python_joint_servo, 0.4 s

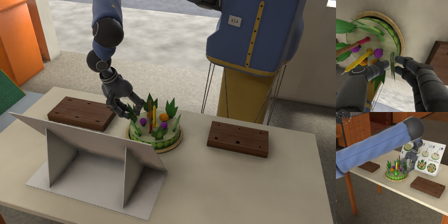R joints 116 28 -130 88 -68 46 -142, 780 -200 888, -34 17 -92, 24 -94 -26, 13, tips 0 -18 176, 15 17 178, -15 17 178. Torso joints 566. Base. Camera 1451 359 1542, -69 -41 -60, -52 85 2
arm.servo_j([2.033, 0.492, -2.267, 1.532, -1.191, 0.803, -2.479])
arm.gripper.move(0.013)
arm.move_thumb(0.000, -0.018, 0.176)
arm.move_index(0.015, 0.017, 0.178)
arm.move_middle(-0.015, 0.017, 0.178)
torso.move(0.566)
base.move(0.000, 0.000, 0.000)

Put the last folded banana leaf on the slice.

arm.servo_j([2.101, 0.493, -2.280, 1.522, -1.243, 0.851, -2.522])
arm.gripper.move(0.078)
arm.move_thumb(0.000, -0.052, 0.177)
arm.move_index(0.015, 0.050, 0.178)
arm.move_middle(-0.015, 0.050, 0.178)
